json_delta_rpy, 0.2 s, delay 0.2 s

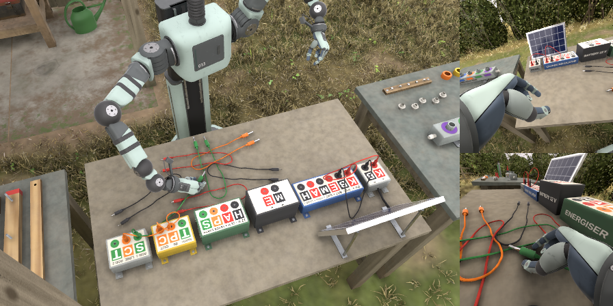R 455 -267 11, -36 62 -70, 87 50 0, 18, tips 13 18 104, 13 60 105, 5 37 62, -8 34 55. L 346 374 252, 6 -54 -84, -99 -12 0, 14, tips 13 -20 104, 13 -58 105, 6 -37 62, -9 -34 55. Base. Camera 1144 -575 1238, -49 32 -81, 56 83 0

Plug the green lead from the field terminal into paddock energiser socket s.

{"right": {"grip": 0.15, "thumb": {"thumb_x": -0.4, "thumb_y": 4.6, "thumb_z": 0.0}, "index": {"index_x": -0.1, "index_y": -3.7, "index_z": -0.1}}, "left": {"grip": 0.17}}
